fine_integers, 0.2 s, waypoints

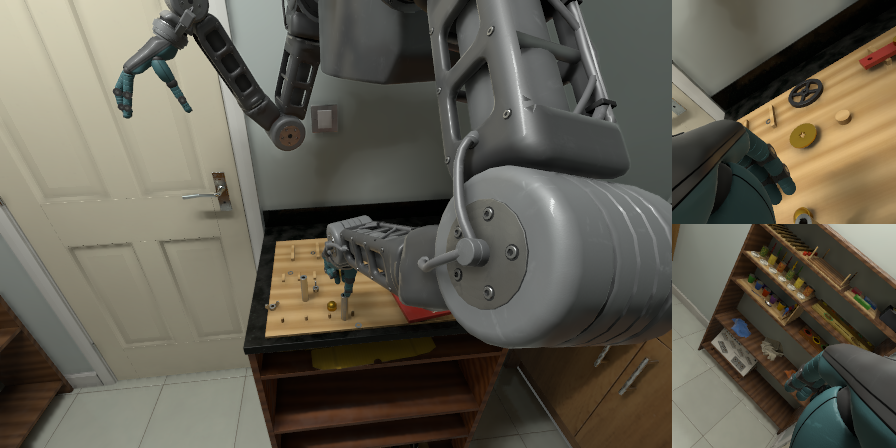R 411 -206 1342, 0 0 -100, 100 0 0, 96, tips 15 -12 123, 21 106 124, 4 106 125, -13 107 122. L 97 78 978, 0 0 -100, 8 100 0, 32, tips 15 -23 125, 23 -70 125, 6 -70 125, -10 -40 66. Base. Camera 295 580 1465, -29 -81 -51, -94 35 -2
41149,-20564,134169,-22208,-22211,16,9600,1494,-1204,12306,2111,10565,12424,394,10632,12532,-1255,10668,12163,9722,7825,97810,-1331,-31339,-60,3170,1510,-2344,12454,2339,-7006,12513,621,-7023,12544,-1010,-4045,6597,0,0,0

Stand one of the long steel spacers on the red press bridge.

41154,-20559,134194,-22203,-22215,16,9600,1492,-1200,12307,2112,10562,12425,393,10631,12533,-1256,10666,12164,9724,7825,97506,-1335,-31346,-71,3147,1527,-2365,12451,2336,-7012,12510,619,-7029,12541,-1008,-4047,6539,-3,0,0
